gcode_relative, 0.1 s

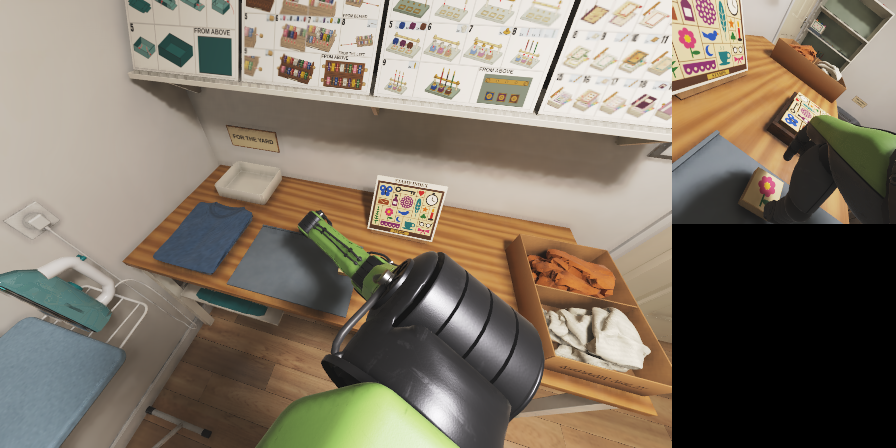R 365 -460 80, -2 -3 -100, -90 -44 4, 38, tips 15 10 124, 15 83 125, 6 44 74, -10 40 66. Base. Head -52 49. Camera 99 -62 828, 41 -52 -75, -78 -62 0

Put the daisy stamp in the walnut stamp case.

G91 G1 X-0.2 Y-0.1 Z-8.0 A0.1 B-0.1 C0.0 S38.4
